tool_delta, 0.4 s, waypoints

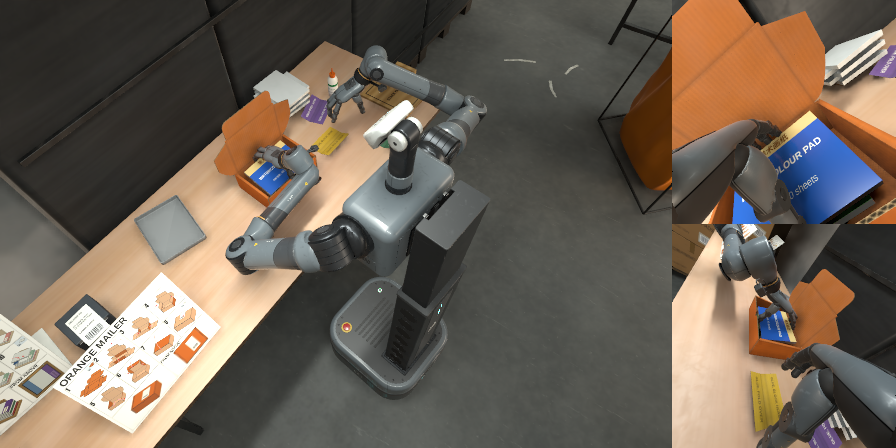R -4 1182 1165, 0 100 -1, -97 0 -26, 94, tips 16 -9 123, 29 102 125, 6 102 124, -18 102 121. L -260 1275 1009, -16 98 14, 75 21 -63, 96, tips 17 23 117, 30 -119 116, 6 -119 118, -19 -119 113. Base. Camera 2237, -3 86 51, 100 4 0

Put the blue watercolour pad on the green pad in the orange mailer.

R500500500500500500501t500500501i500500500m500500500r500500500 L500505518488501500500t500480507i500514506m500508502r499504502 B500500500
